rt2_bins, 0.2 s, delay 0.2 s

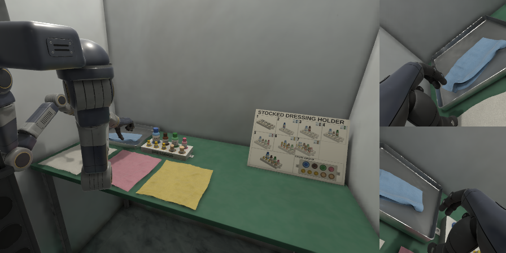R 504 14 110, 35 -1 -94, 94 -1 35, 60, tips 15 9 124, 24 84 125, 6 84 125, -10 40 66, -21 39 59. L 481 235 125, 19 -1 -98, -98 1 -19, 59, tips 15 -10 124, 24 -84 125, 6 -84 125, -10 -40 66, -21 -39 59. Base. Camera -319 -621 541, 89 29 -36, 32 -95 3

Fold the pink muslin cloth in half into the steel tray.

0 108 103 125 129 138 127 95 128 128 128 128 128 128 128 128 128 128 128 128 128 128 128 113 102 123 128 134 127 97 128 128 128 128 128 128 128 128 128 128 128 128 128 128 128 128 128 128
